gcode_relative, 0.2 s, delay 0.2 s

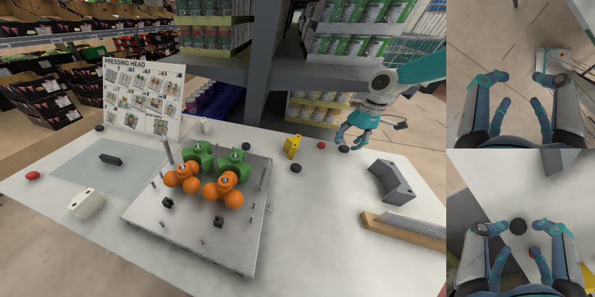R 348 -642 870, -1 1 -100, 39 92 1, 54, tips 0 -34 123, 33 0 123, 0 34 123, -34 0 123. L 272 421 1014, 1 0 -100, 67 -74 1, 54, tips 0 34 123, 33 0 123, 0 -34 123, -33 0 123. Base. Head -25 42. Camera 152 -35 1223, 67 -31 -67, -42 -91 0

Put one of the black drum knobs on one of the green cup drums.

T1 G91 G1 X0.0 Y0.0 Z0.0 A0.0 B0.0 C0.0 S54.6
T2 G91 G1 X0.0 Y0.0 Z0.0 A0.0 B0.0 C0.0 S54.0
